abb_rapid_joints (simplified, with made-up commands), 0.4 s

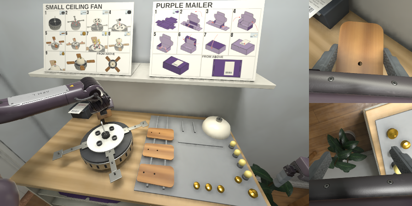R joints 145 61 -145 110 -79 21 129, 434 -358 943, 0 0 -100, 0 100 0, 110. L joints 117 71 -119 103 -72 -39 -18, 567 490 960, 52 53 -67, 72 -70 0, 79. Torso joints 649. Base. Head 19 34. Camera 139 29 1378, 78 26 -56, 32 -95 0
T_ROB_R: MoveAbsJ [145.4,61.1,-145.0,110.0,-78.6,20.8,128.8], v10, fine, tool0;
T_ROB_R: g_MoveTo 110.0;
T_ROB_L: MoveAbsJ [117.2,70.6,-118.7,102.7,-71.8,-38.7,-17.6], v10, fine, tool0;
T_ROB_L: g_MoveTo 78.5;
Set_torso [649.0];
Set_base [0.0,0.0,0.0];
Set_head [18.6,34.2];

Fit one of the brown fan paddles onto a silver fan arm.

T_ROB_R: MoveAbsJ [145.4,61.1,-145.0,109.9,-78.6,20.8,128.8], v10, fine, tool0;
T_ROB_L: MoveAbsJ [116.6,74.3,-119.0,102.1,-67.9,-39.5,-23.2], v80, fine, tool0;
T_ROB_L: g_MoveTo 69.0;
Set_base [-0.1,0.0,0.0];
